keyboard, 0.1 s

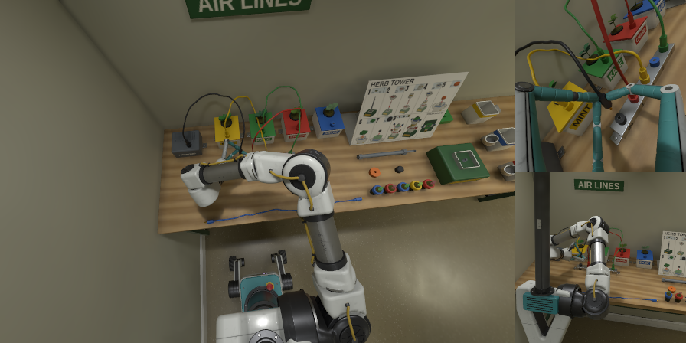R -65 747 400, 39 42 82, 24 81 -53, 9, tips 0 -9 165, 12 10 169, -8 -2 164. Base. Camera 849, 0 93 36, 100 0 0

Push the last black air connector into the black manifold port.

> f6 x9
